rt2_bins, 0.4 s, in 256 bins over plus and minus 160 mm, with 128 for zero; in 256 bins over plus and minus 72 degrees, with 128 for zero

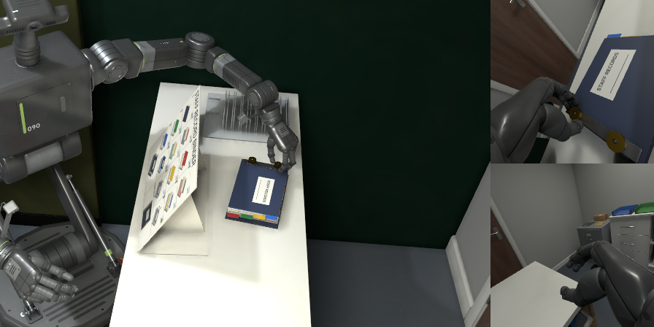R 589 -206 201, 46 71 -53, 89 -35 29, 35, tips 15 22 124, 24 72 125, 7 72 125, -10 40 66, -21 39 60. L 453 555 57, 0 1 -100, -99 -10 0, 27, tips 15 -26 124, 23 -68 126, 6 -68 125, -10 -39 64, -22 -39 58. Base. Camera 1427 -524 1383, -53 51 -68, 63 77 9

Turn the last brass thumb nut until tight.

0 128 128 128 128 128 128 162 128 128 128 128 128 128 128 128 128 128 128 128 128 128 128 127 127 128 128 128 180 185 128 128 128 128 129 128 128 128 128 128 127 129 128 128 128 128 128 128
